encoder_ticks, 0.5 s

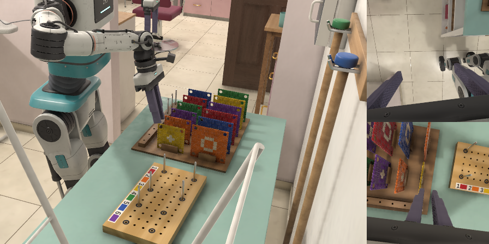R joints 101 68 -109 126 74 -76 70, 424 -295 141, 26 -5 -97, -17 -99 1, 19. L joints 92 98 -76 144 103 -100 47, 241 350 222, 0 0 -100, 0 -100 0, 128. Torso joints 396. Base. Camera 668 -1453 775, -12 87 -48, 98 17 6
3198,2820,811,3481,2889,1188,2846,19,3094,3167,1189,3684,3222,912,2577,128,396,0,0,2048

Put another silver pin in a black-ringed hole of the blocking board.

3157,2553,851,3482,2882,1145,3112,19,3091,3168,1185,3685,3217,916,2577,128,398,0,0,2048
